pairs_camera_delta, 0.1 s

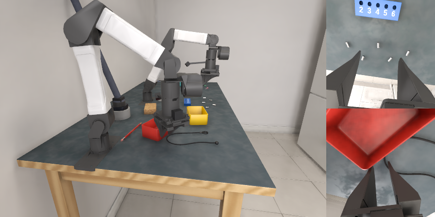R 7 88 628, 3 94 33, 89 -18 42, 29. L 226 -148 1052, -2 95 31, 20 -30 93, 75. Camera 1171, -2 -95 -32

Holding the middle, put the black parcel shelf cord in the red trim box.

R: position x=+0 y=+23 z=+7 rotation rx=+0.0 ry=-0.1 rz=+0.3 | L: position x=+0 y=+0 z=+0
